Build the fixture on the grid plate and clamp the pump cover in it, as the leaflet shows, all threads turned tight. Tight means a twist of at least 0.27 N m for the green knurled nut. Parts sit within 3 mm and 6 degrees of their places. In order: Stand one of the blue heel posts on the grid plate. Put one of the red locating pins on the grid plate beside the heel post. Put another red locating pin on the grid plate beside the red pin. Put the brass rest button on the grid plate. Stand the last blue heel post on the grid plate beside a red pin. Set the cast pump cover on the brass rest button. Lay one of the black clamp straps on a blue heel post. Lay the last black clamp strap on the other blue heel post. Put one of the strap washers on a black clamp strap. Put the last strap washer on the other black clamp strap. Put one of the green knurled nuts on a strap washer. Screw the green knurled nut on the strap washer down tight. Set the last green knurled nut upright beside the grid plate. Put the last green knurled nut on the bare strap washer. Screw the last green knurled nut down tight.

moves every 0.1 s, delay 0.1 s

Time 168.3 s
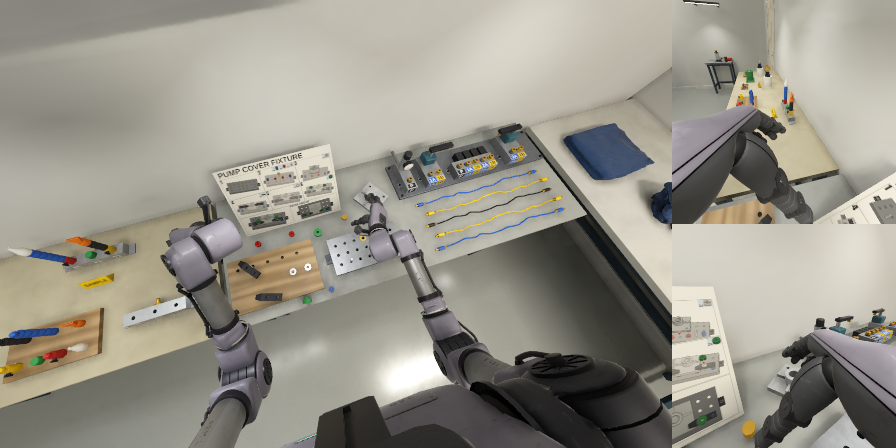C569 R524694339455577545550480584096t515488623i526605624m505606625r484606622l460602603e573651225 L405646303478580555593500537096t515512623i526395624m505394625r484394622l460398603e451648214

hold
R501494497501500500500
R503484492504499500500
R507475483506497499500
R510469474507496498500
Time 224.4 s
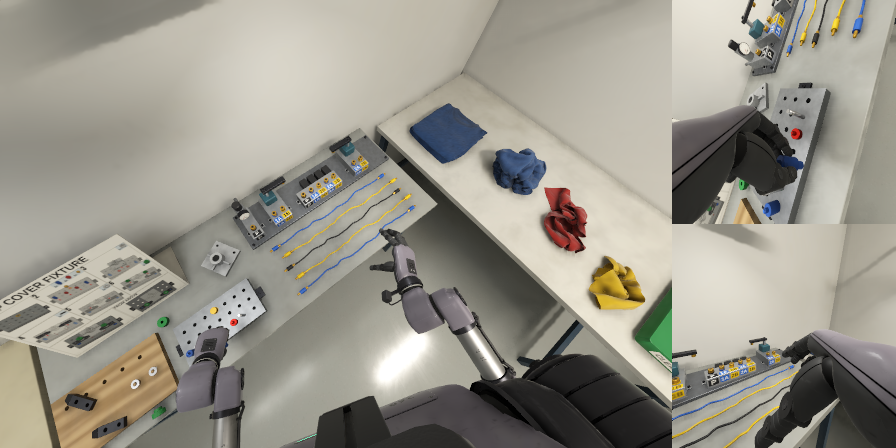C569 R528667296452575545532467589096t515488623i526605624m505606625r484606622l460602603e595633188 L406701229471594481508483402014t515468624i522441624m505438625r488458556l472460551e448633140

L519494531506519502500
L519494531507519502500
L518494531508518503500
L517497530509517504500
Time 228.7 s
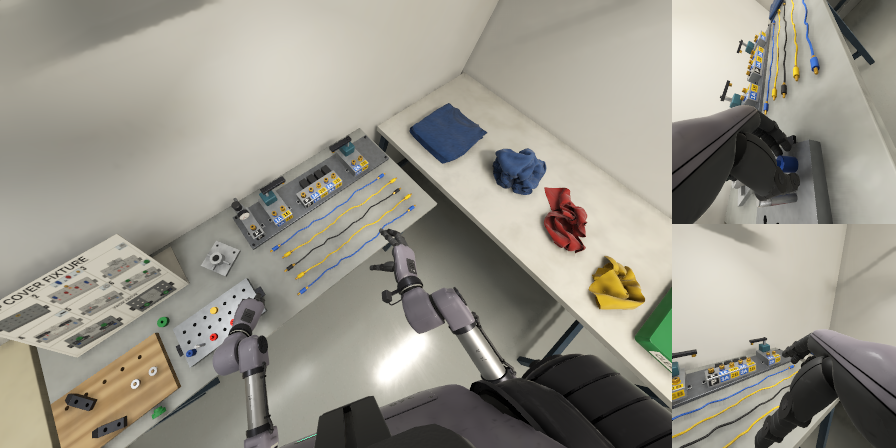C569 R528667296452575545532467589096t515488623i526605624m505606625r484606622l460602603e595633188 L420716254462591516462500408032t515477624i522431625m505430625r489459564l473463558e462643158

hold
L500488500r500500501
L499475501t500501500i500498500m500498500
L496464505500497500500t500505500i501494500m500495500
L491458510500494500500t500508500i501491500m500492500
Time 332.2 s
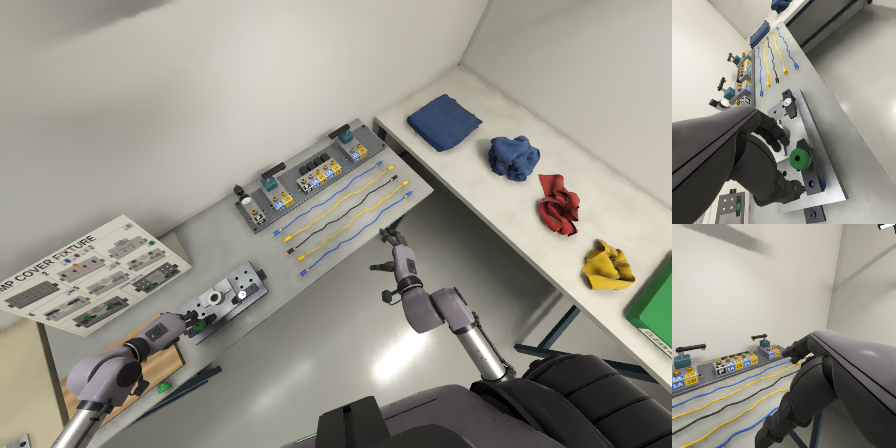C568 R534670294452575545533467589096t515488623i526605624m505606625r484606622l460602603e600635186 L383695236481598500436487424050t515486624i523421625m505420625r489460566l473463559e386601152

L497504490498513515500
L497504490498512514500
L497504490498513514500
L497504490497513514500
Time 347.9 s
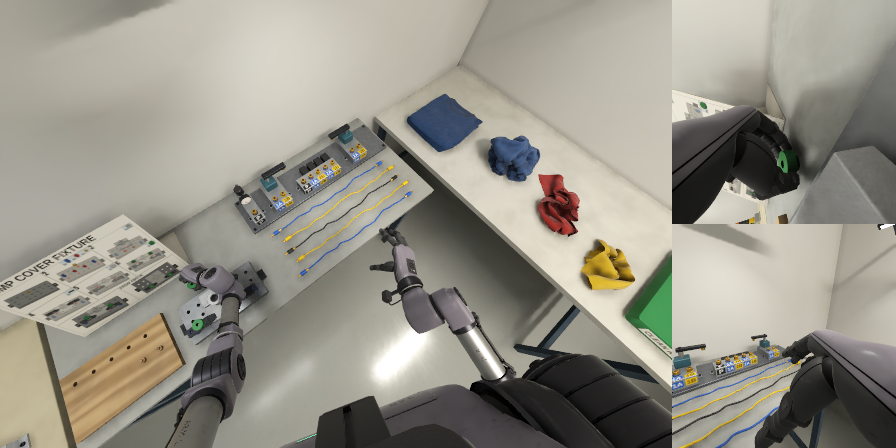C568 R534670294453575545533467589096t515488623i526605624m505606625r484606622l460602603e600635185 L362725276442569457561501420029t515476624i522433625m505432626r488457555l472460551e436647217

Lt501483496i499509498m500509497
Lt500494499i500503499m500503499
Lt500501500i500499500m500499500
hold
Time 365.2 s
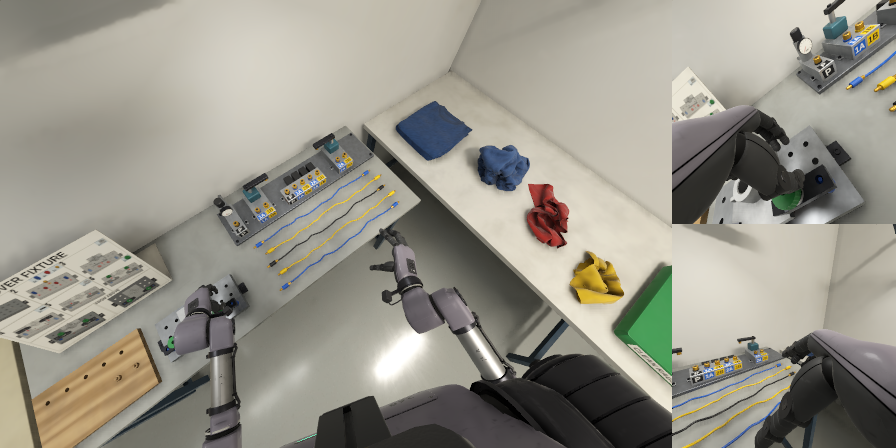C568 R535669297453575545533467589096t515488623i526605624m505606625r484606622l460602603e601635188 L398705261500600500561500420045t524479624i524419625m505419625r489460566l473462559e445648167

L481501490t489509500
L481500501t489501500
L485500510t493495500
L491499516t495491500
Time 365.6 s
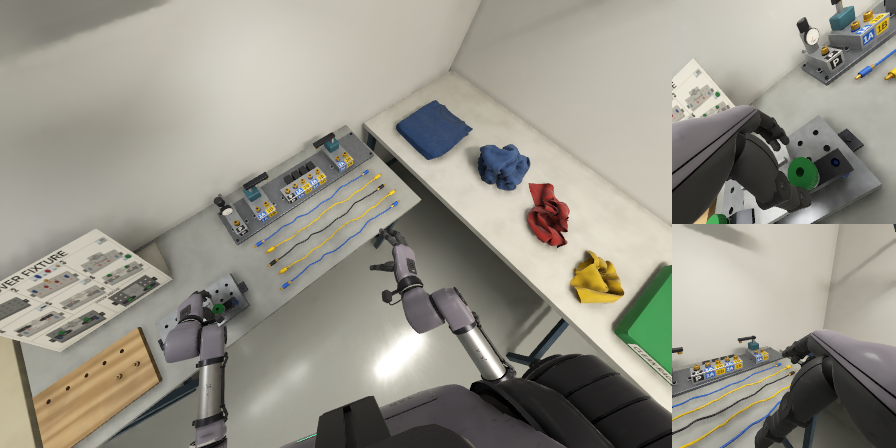C569 R532668294453575546533467589096t515488623i526605624m505606625r484606622l460602603e598633186 L389705256500600500560500420065t517499624i524419625m505419625r489460566l473462559e435644162

L498499519t499488500
L507499519t502487500
L515499515t507487501
L520501507t509492501
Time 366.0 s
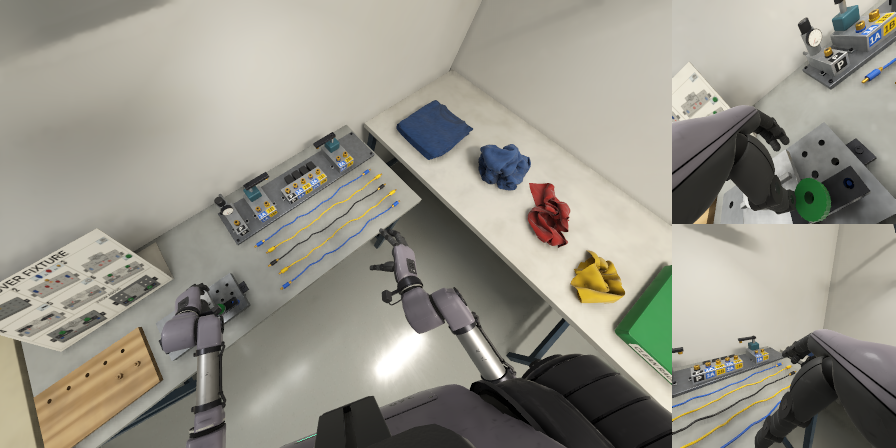C569 R531668295452575545532467589096t515488623i526605624m505606625r484606622l460602603e598633187 L387704261499600499560500420056t505490623i524419625m505419625r489460566l473462559e436646168

L522502499t509500501
L518503489t508505501
L512503483t506510501
L503503479t503514502
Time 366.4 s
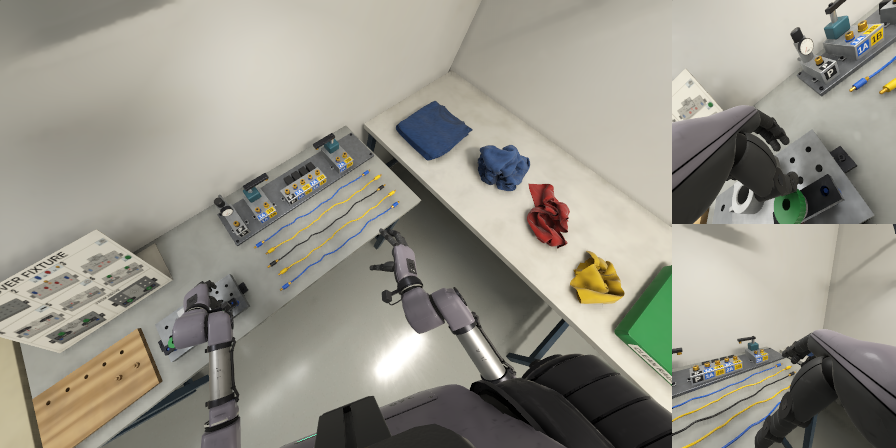C568 R535669297453575546533467589096t515488623i526605624m505606625r484606622l460602603e601635188 L397705265499600500560501420041t516475623i524419625m505419625r489460566l473462559e445649171

L496503479t498516501
L495502485t496515501
L496501492t493510500
Lt494503500
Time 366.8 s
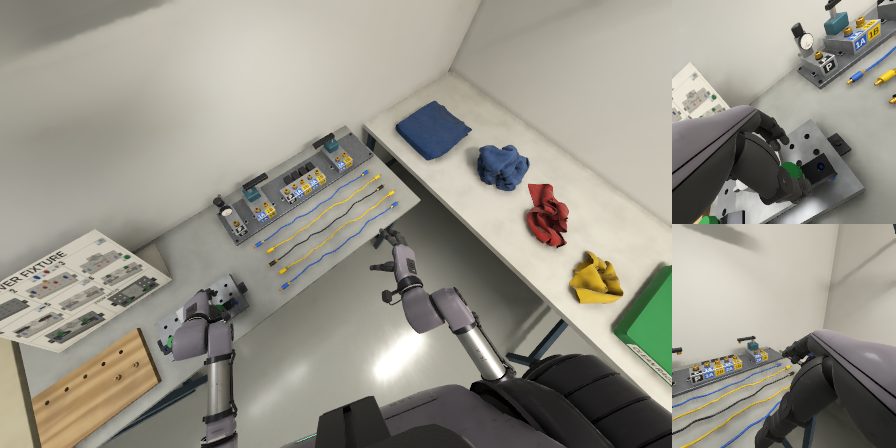C568 R535669296452575545533467589096t515488623i526605624m505606625r484606622l460602603e601634188 L398706258500600500561500421058t523491624i524419625m505419625r489460566l473462559e444647164

Lt493500500
Lt492497500
Lt494495500
L497500500t496494500
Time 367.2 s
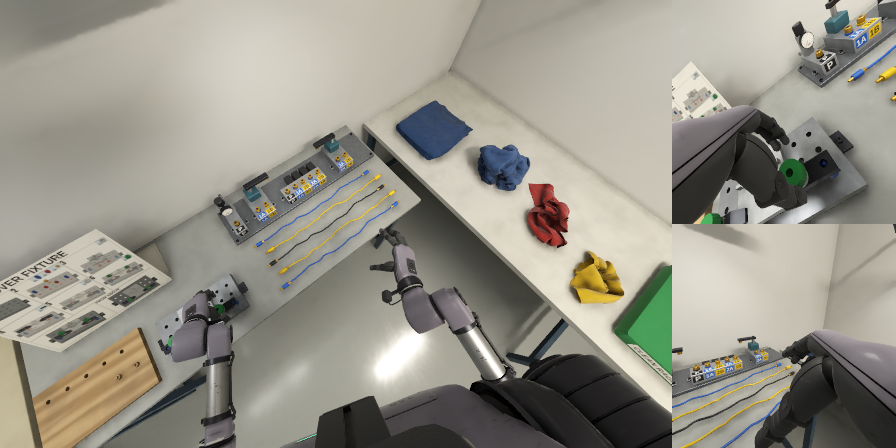C569 R535669296453575545533467589096t515488623i526605624m505606625r484606622l460602603e601634188 L397706258500600500561500420061t515495624i524419625m505419625r489460566l473462559e444647164

L490500498t499494500
L484500500t500493500
L483500505t502492500
L487500512t503492499
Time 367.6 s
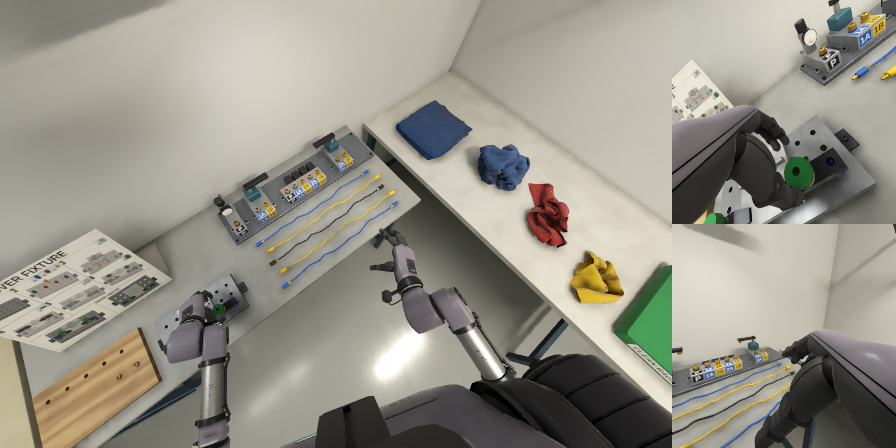C569 R536668295452575545532467589096t515488623i526605624m505606625r484606622l460602603e603633187 L395705254500600500561500421059t511493624i524419625m505419625r489460566l473462559e442645161

L494499517t504491499
L501499519t505491500
L510500518t507493500
L516501512t508497501
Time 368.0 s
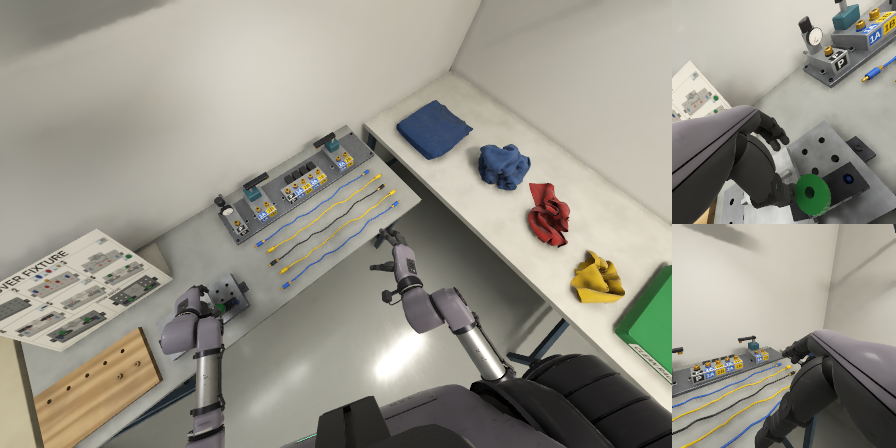C569 R531668295452575545532467589096t515488623i526605624m505606625r484606622l460602603e598633187 L387705260499600500560500420051t509485623i524419625m505419625r489460566l473462559e435646167

L520502502t508502501
L518502494t505506501
L514503487t503510501
L509503482t500512501
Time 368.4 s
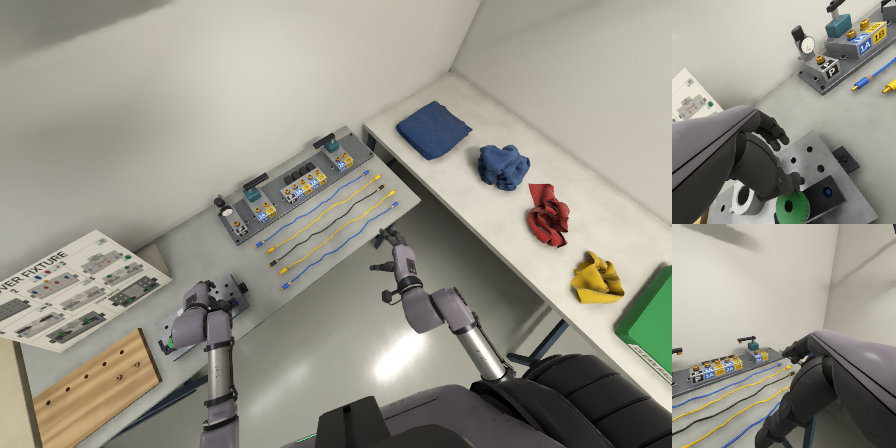C568 R535669297453575545533467589096t515488623i526605624m505606625r484606622l460602603e601635188 L396706265499600500560500420043t519477624i524419625m505419625r489460566l473462559e444649171

L501503479t497513501
L492502481t495512500
L484501486t494509500
L482500491t493503500
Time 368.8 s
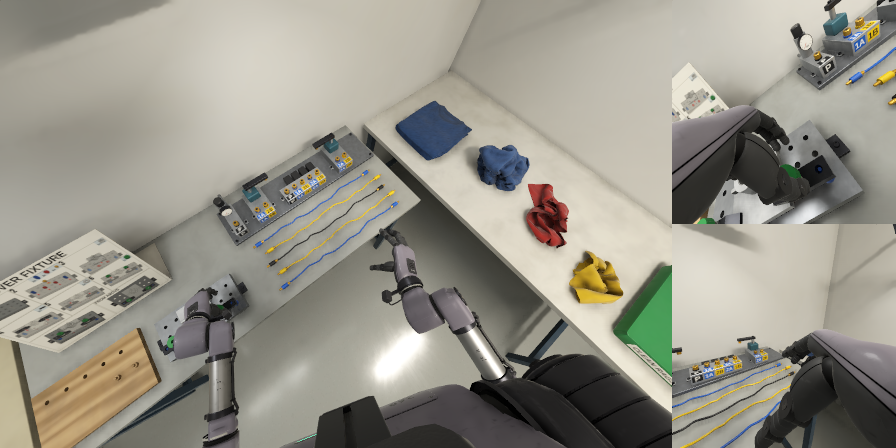C568 R535669296453575545533467589096t515488623i526605624m505606625r484606622l460602603e601634188 L398706259500600500561500421057t523491625i524419625m505419625r489460566l473462559e444647165

L486500492t493497500
L499500492t494494500
L518500494t497494500
L527499498t500495500
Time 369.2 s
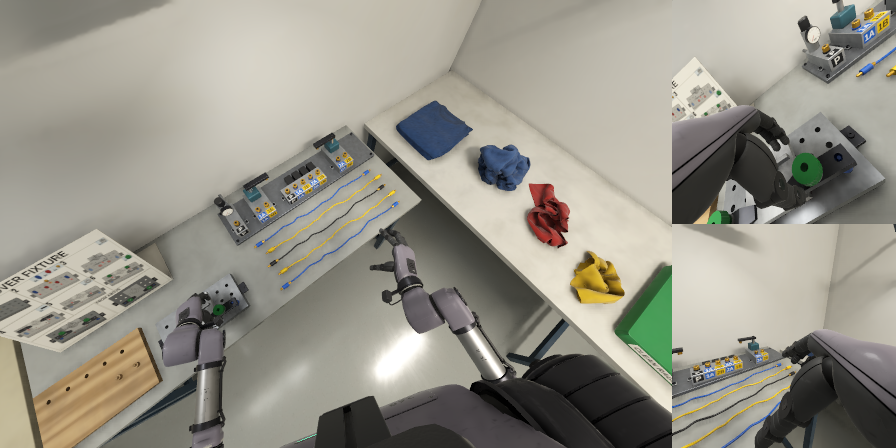C569 R535669296452575545533467589096t515488623i526605624m505606625r484606622l460602603e601634188 L393706255499600500560500420059t514493624i524419625m505419625r489460566l473462559e439645161

L518499500t502496500
hold
hold
Lt501498500i500503500m500503500
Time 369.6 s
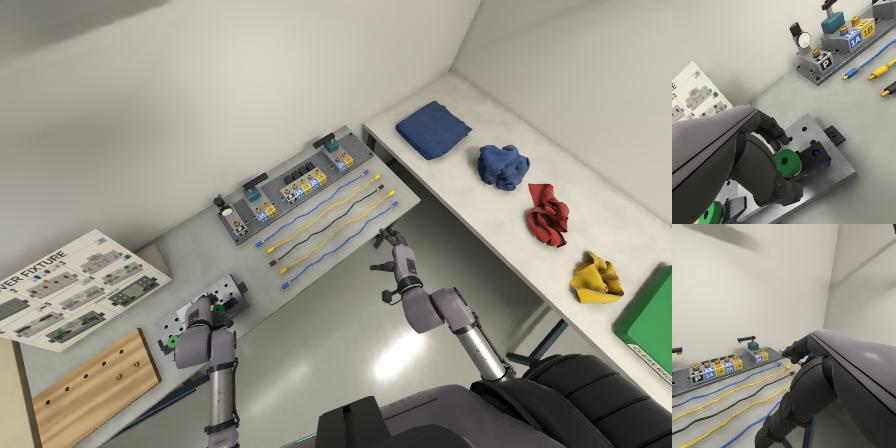C569 R535669297453575545533467589096t515488623i526605624m505606625r484606622l460602603e601635188 L400706254499600500561500420054t514488624i524419625m505419625r489460566l473462559e446646161

Lt500499500i500501500m500501500
Lt501492500i500504500m500503500r500500499
Lt500498500i500502500r500500501
Lt500497500
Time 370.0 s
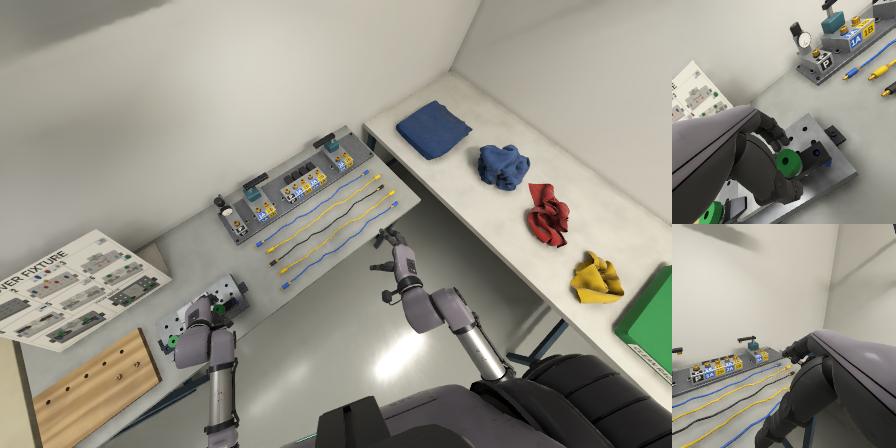C569 R535669297452575545533467589096t515488623i526605624m505606625r484606622l460602603e601634188 L400706254500600500560500420050t515486624i523421625m505421625r489460566l473462559e446646161

Lt500490498i500506499m500506499r500500499l500500499
Lt500499500i500501500m500501500r500500499l500500501
Lt500502500r500501500
Lr500500501
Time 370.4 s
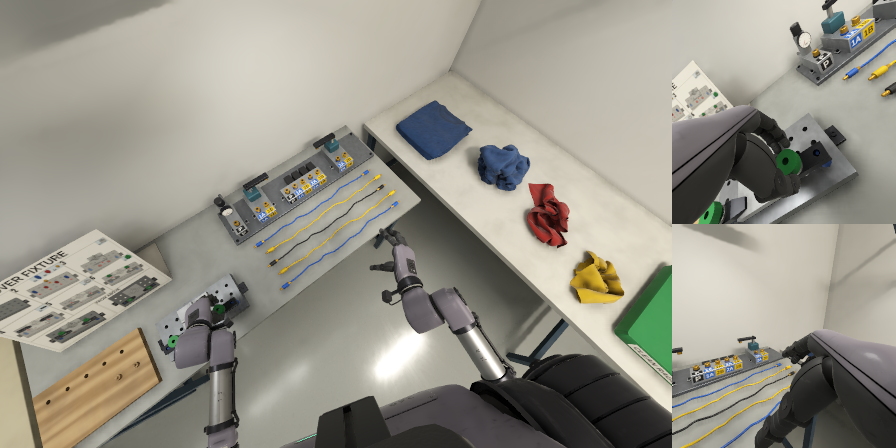C569 R535669297453575545533467589096t515488623i526605624m505606625r484606622l460602603e601634188 L400706254500600500560500420037t515478623i523425625m505425625r489460565l473462559e446646161

hold
hold
L500500500500482500500
L500501500500464500500
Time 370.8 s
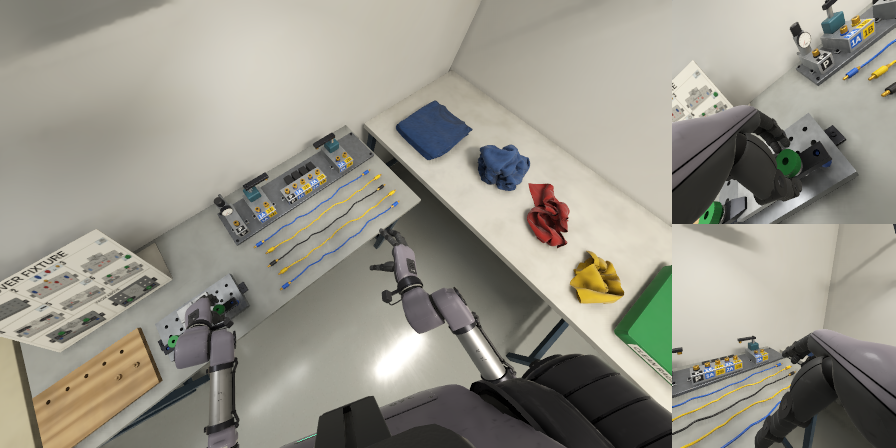C569 R535669297453575545533467589096t515488623i526605624m505606625r484606622l460602603e601634188 L400706254500600500560500420045t515483624i523423625m505423625r489460566l473462560e446646161

L502501501500457500500
L500500501500456500500
L499500501500456501500
L500500501499455501500t500498500i500502500m500501500
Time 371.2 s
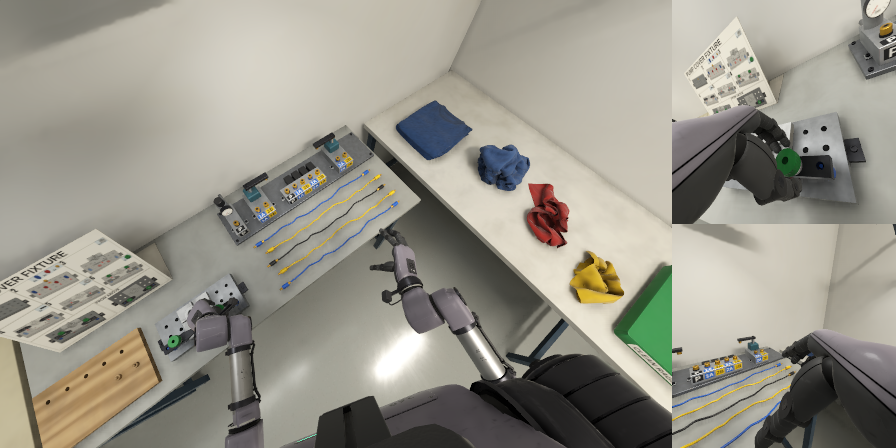C569 R535669296453575545533467589096t515488623i526605624m505606625r484606622l460602603e601635188 L400706254500600500594500466045t515484624i523423625m505423625r489460566l473462560e458650172

L500500501499456500500t500495500i500505500m500505500
L499499501500458500500t500495500
L500499501499474501500t500496500i500505500m500504500
L501500500499490500500t500496500i500505500m500504500
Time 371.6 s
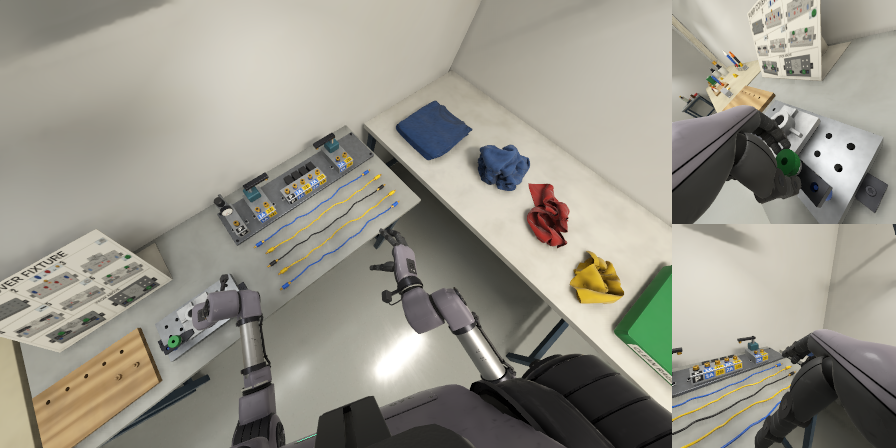C569 R535669297453575546533467589096t515488623i526605624m505606625r484606622l460602603e601635188 L400706255500600501596500529038t515480624i523427625m505427625r489460566l473462560e460653188

Li500505500m500504500
Lt500497500i500501500m500504500
Lt500501500i500499500m500505500
L500500500500502500500t501493499i500505499m500503499l500500499
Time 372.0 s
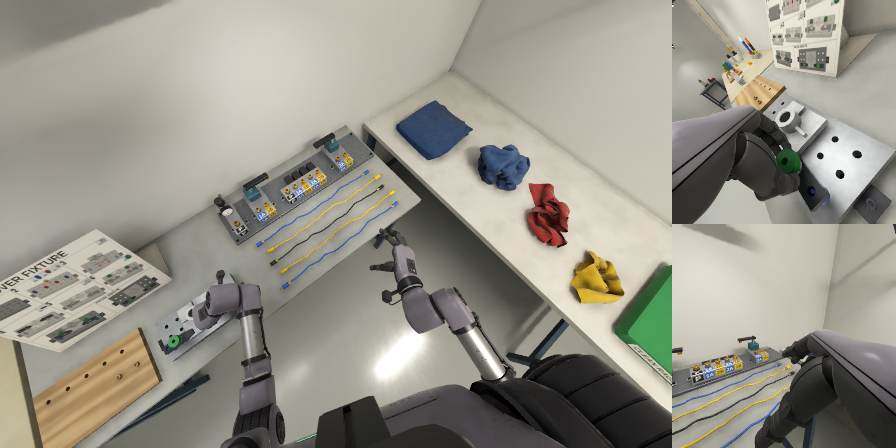C569 R535669296452575545533467589096t515488623i526605624m505606625r484606622l460602603e601634188 L400706255500600500593500538032t515478624i522431626m505431625r489460566l473462560e460653191

L500500500500513500500t502478494i499513497m500509496r500500497l500500497
L500500500500525500500t502471491i499515496m500512495
L500500500500530500500t502473491r500500497
L500500500500531500500t502471490i499516495m500513495r500500497l500500498
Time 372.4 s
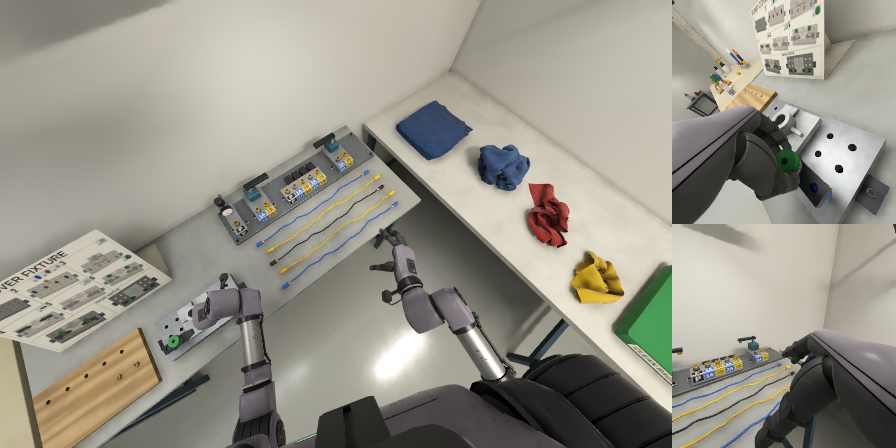C569 R535669296452575545533467589096t515488623i526605624m505606625r484606622l460602603e601635188 L400706254500600500598500520028t515475624i522432625m505432625r489460564l473462558e461653186

L500500500500532500500t503468488i499518494m500515494r500500497l500500498
L500500500500532500500t504466487i498519494m500516493r500500497l500500498
L500500499501531500500t504463485i498521494m500518493r500500497l500500498
L500500499501531500500l500499498
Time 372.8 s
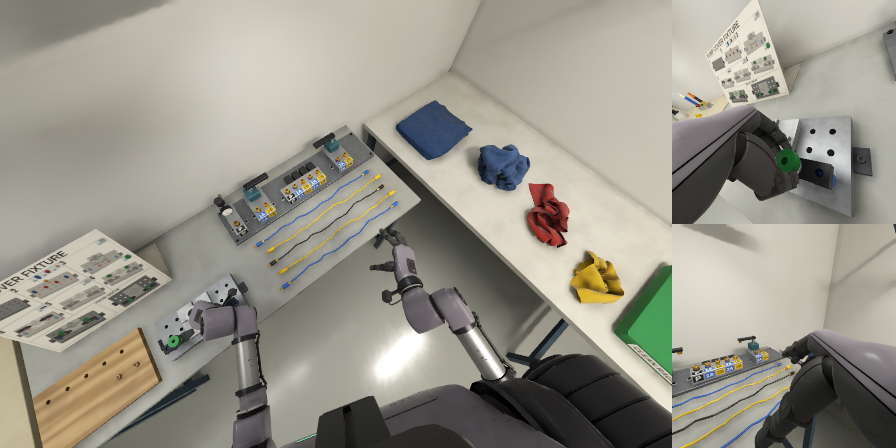C569 R535669296452575545533467589096t515488623i526605624m505606625r484606622l460602603e601634189 L400706255500600499596500473027t515475624i522432625m505433625r489460560l473462555e459651175

L500500499500531500500r500499497l500499498
L500500500500531500500i498521493l500499498
L500500499500531499500
L499500499500531499500r500499499l500499498
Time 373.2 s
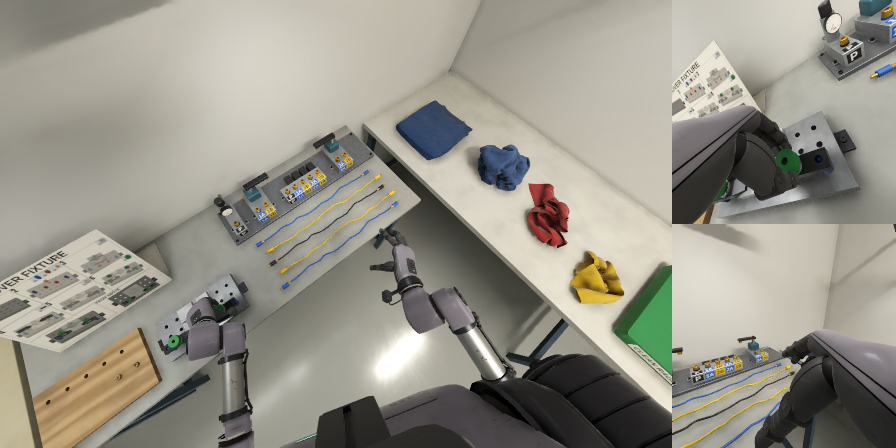C569 R535669297452575545533467589096t515488623i526605624m505606625r484606622l460602603e601634188 L400706254499600499578500437027t515475624i522432626m505433625r488459558l473461553e451648164

L499500499500531499500
L500500499500529500500
L500500499500519500500
hold
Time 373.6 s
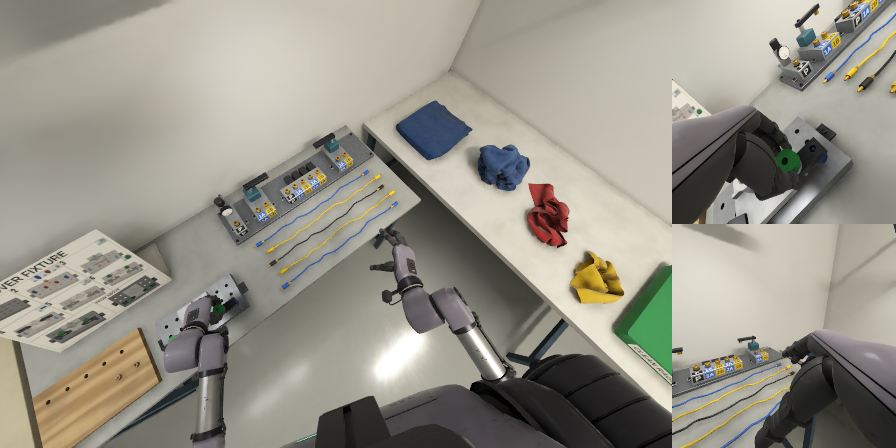C569 R535669297452575545533467589096t515488623i526605624m505606625r484606622l460602603e601634188 L400706254499600500538500407027t515475624i522432626m505433625r488458556l472460551e439643158

hold
hold
L499500499500510499500
L499500499500521499500
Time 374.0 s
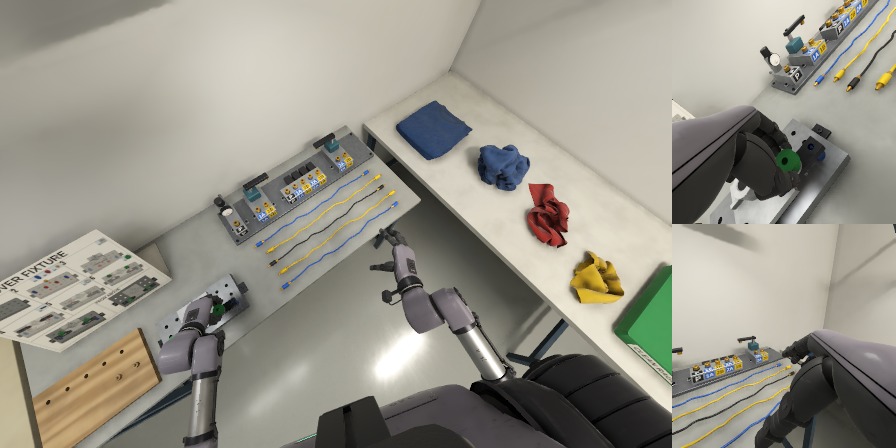C569 R535669297453575545533467589096t515488623i526605624m505606625r484606622l460602603e601634188 L400706254499600500532500405027t515475624i522432626m505433625r488458556l472460551e436642157

L499500499499526500500
L500500499499524500500
L499500499500515500500
L500500499500506500500
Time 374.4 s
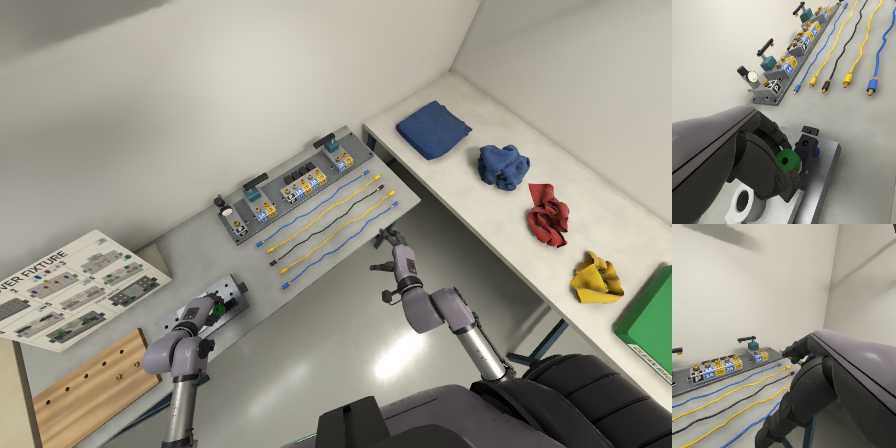C569 R535669297452575545533467589096t515488623i526605624m505606625r484606622l460602603e601634188 L400706254500600500499500400027t516475624i522432626m505433625r488458556l472460551e425638156

L500500500
hold
L500500499500502500500
L500500499500511500500
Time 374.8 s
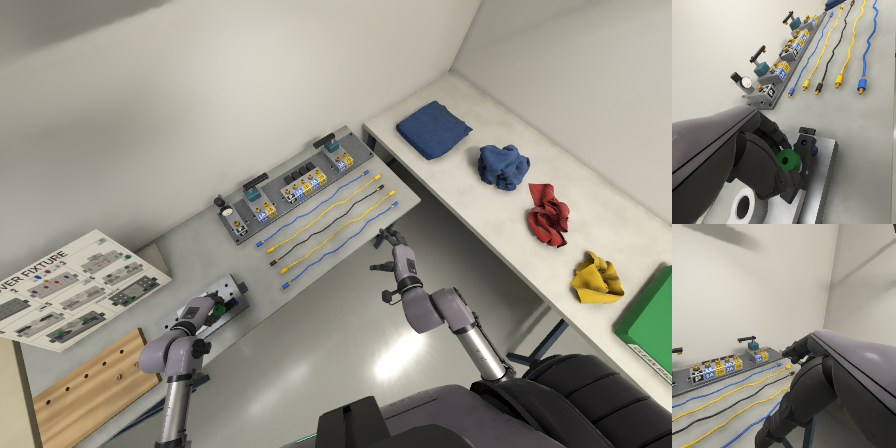C569 R535669297453575545533467589096t515488623i526605624m505606625r484606622l460602603e601634188 L400706254500600500494500400027t517475624i522432626m505433625r488458556l472460551e423637156

L500500499500521500500
L500500499499525500500t501463485r500499499
L500500499499524499500
L500500499500516499500
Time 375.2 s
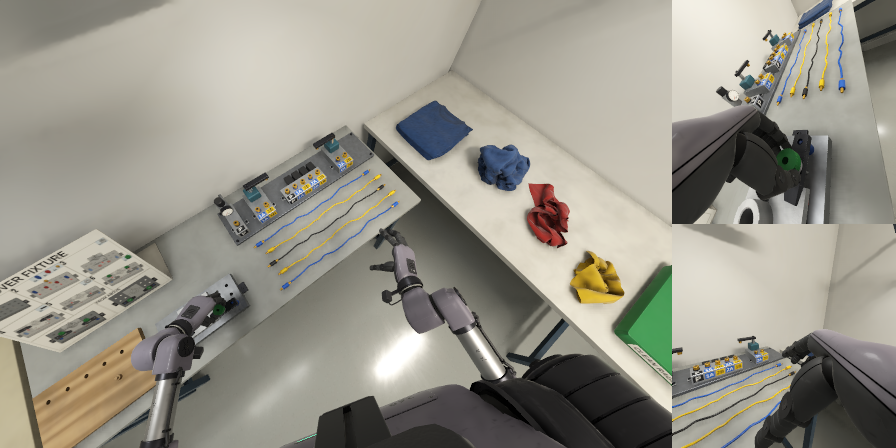C569 R535669297452575545533467589096t515488623i526605624m505606625r484606622l460602603e601635188 L400706254499600500470500404026t518474624i522432626m505433625r488458556l472460551e417635159

Lt499464485
hold
hold
L501500499499510500500
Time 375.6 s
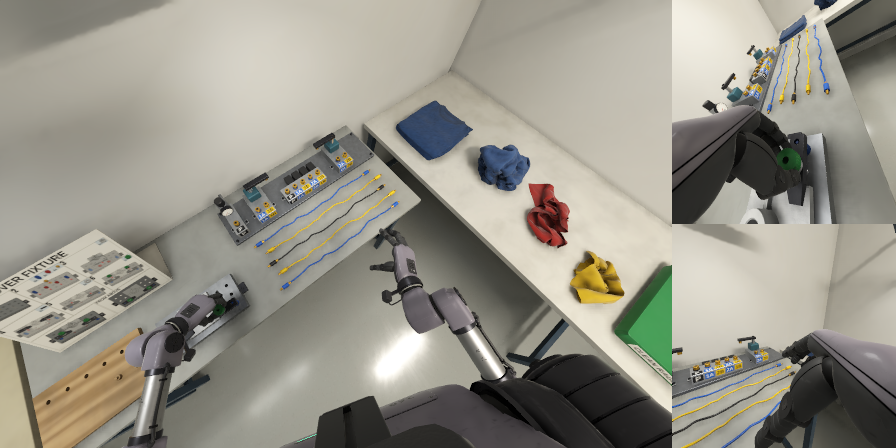C569 R535669297452575545533467589096t515488623i526605624m505606625r484606622l460602603e601634188 L400706254500600500458500409026t518474624i522432626m505434625r488457555l472460551e413634160

L501500499499517500500
L500500499500513500500
hold
Lt498464485i498522492m500516493
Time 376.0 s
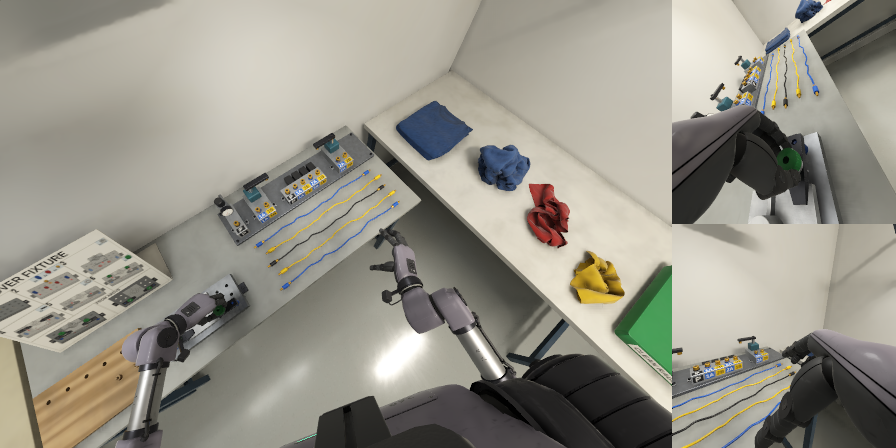C568 R535669297452575545533467589096t515488623i526605624m505606625r484606622l460602603e601635188 L400706254500600500445500417026t518474624i522432626m505434625r488457555l472460551e411634163

hold
L501500499500502500500
L501500499499510500500
L501500499499516500500
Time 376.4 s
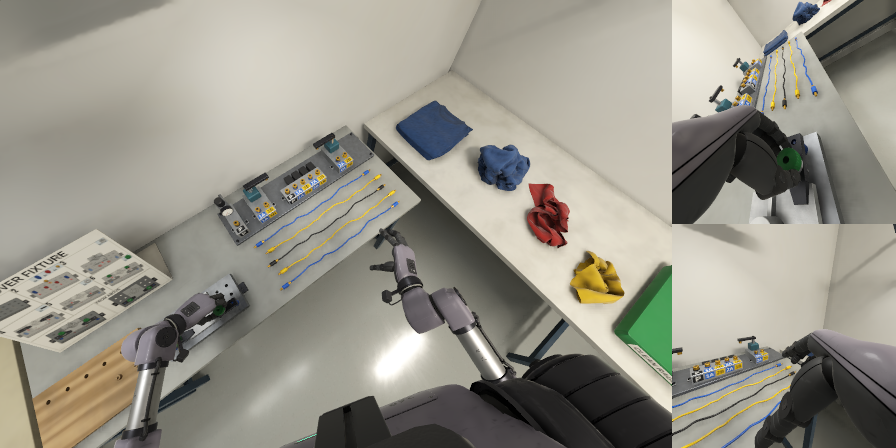C569 R535669297452575545533467589096t515488623i526605624m505606625r484606622l460602603e601635188 L400706254499600500443500418026t517474624i522431626m505434625r488457555l472460551e411633163

L501500499500513500500
L501500498500506499500t497464485
hold
hold
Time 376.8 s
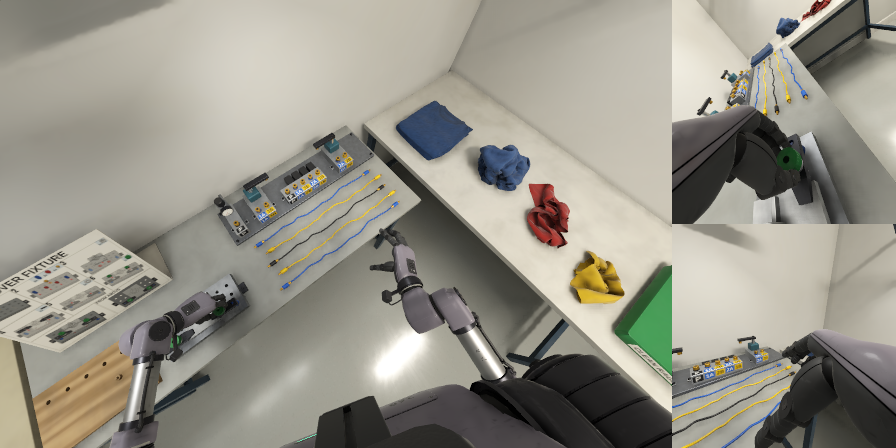C568 R535669297452575545533467589096t515488623i526605624m505606625r484606622l460602603e601635188 L399706254500600500432500426026t517474624i522431626m505434625r488457555l472460551e410634167

L502500498500510500500
L502500498500517500500
L501500498499514500500
hold
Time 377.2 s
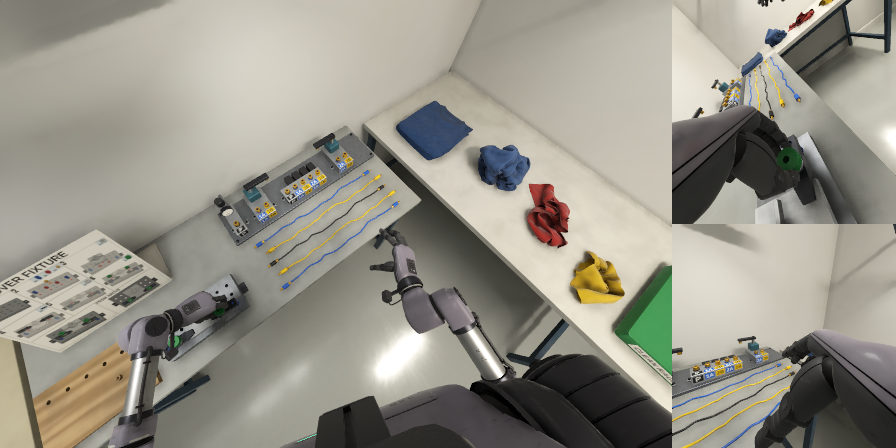C568 R535669297452575546533467589096t515488623i526605624m505606625r484606622l460602603e601635188 L399706254500600500423500436026t517474624i522431626m505434625r488457555l472460551e409635169

hold
L502500498500510500500
L502500498500518500500t496465485
L502500497499514500500t503467486
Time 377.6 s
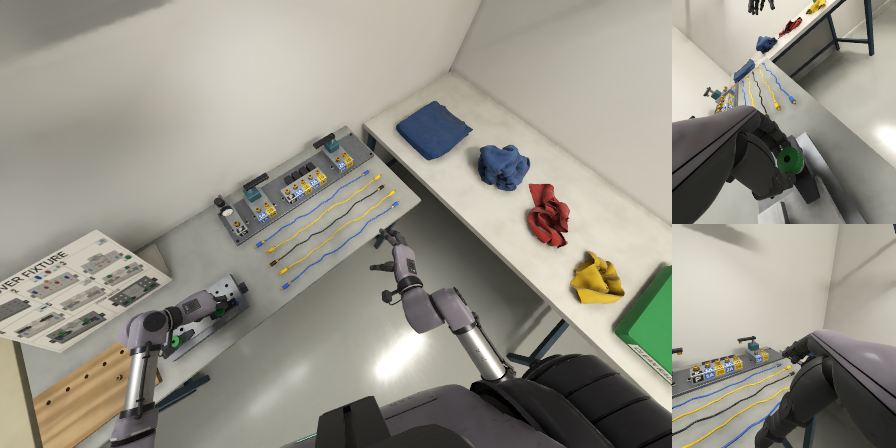C568 R535669297452575546533467589096t515488623i526605624m505606625r484606622l460602603e601635188 L399706255499600501417500445024t510473623i522431626m505435625r488457555l472460551e409635172

hold
Lt513472489i498523491m500511494
hold
Lt511479493i499518494m500509496
Lt503492498i500506499m500503499
L502500493t499500499i500499500m500499500
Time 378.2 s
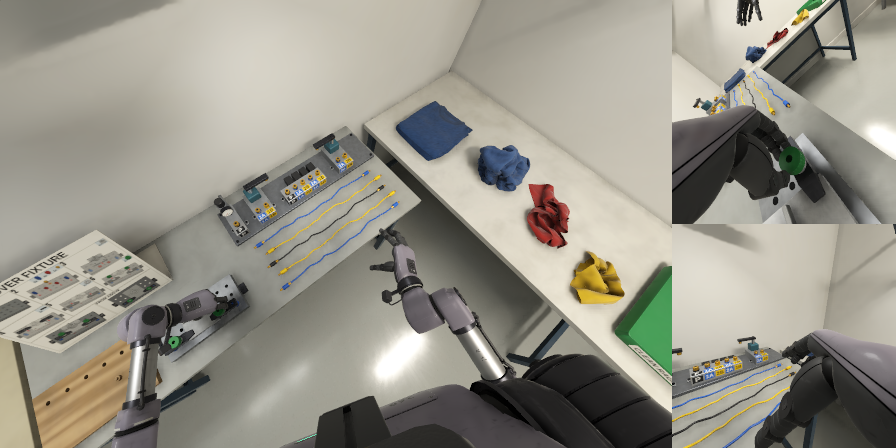C568 R535669297452575546533467589096t515488623i526605624m505606625r484606622l460602603e601635188 L399706255499600501412500452019t505469622i522432625m505438624r488457555l472460551e410637175

Lm500499500
Lt500500499i500499500m500499500
Lt501500500
Lt501502500i500498500m500499499
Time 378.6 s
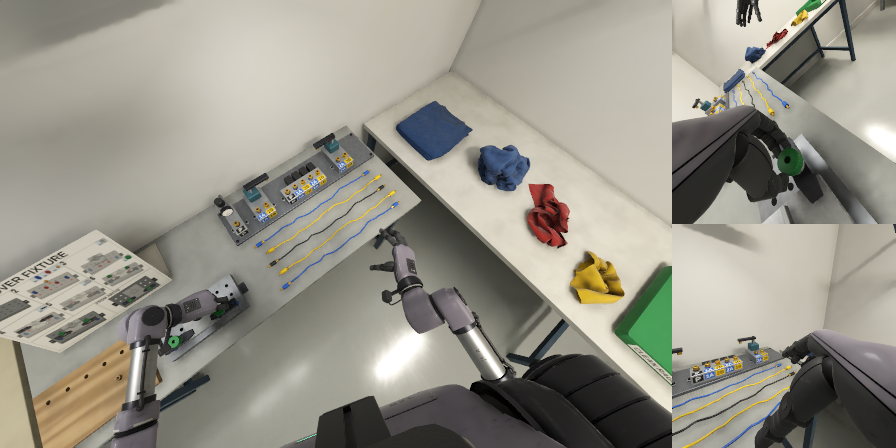C568 R535669297452575545533467589096t515488623i526605624m505606625r484606622l460602603e601635188 L400706255499600500412500452025t502471621i523429626m505433625r488457555l472460551e409637175

Lt505507502i501494500m500495499r500501503l500501502
Lt508511502i501492499m500491499r500501505l500501504
L500500499t510511503i500495500m500491500r500501505l500501505
L500500501500500500500t509506502i500499500m500495501r500501505l500501505
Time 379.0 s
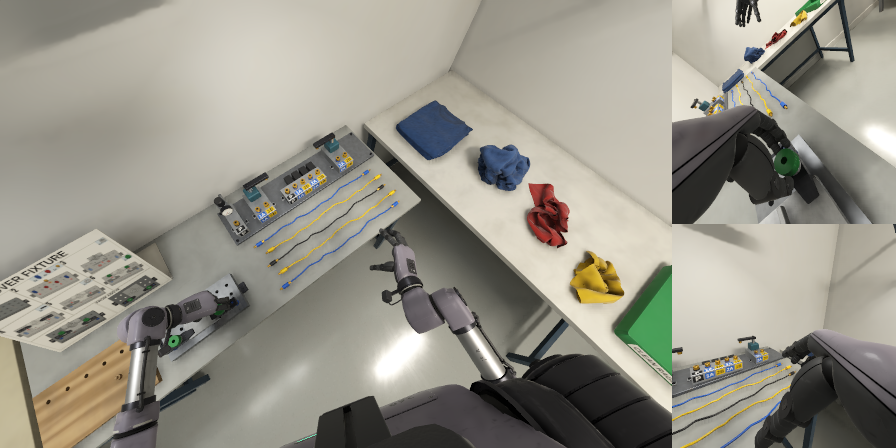C569 R535669296453575545533467589096t515488623i526605624m505606625r484606622l460602603e601634188 L400706254500600500412500452040t508480623i523423625m505426624r488458559l473461554e409636175

L500500501t505501501i500502500m500499501r500501505l500501504
Lt502498500m500502500r500501505l500501503
hold
Li500501500m500501500l500500501
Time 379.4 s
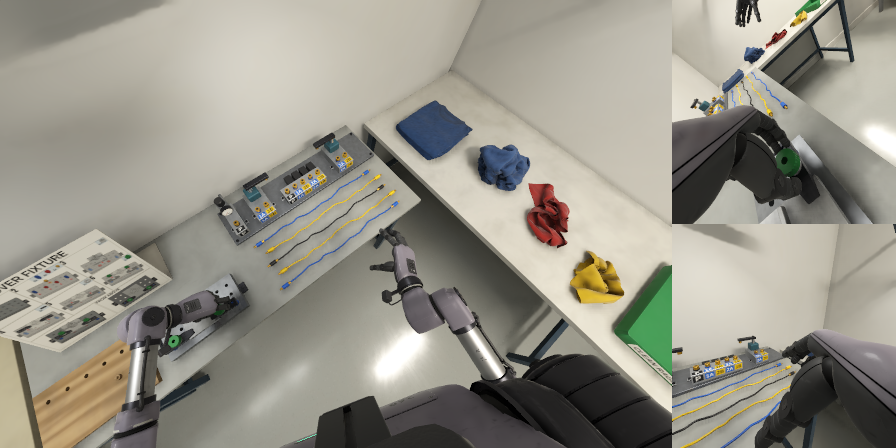C569 R535669296453575545533467589096t515488623i526605624m505606625r484606622l460602603e601634188 L400706254500600500412500452043t515482624i523424625m505424625r489460565l473462559e409636175

hold
hold
L500489499500499500500
L501479498501498501500t500502500i500498500m500498500
L503476493503493504500t500505500i501494500m500494500
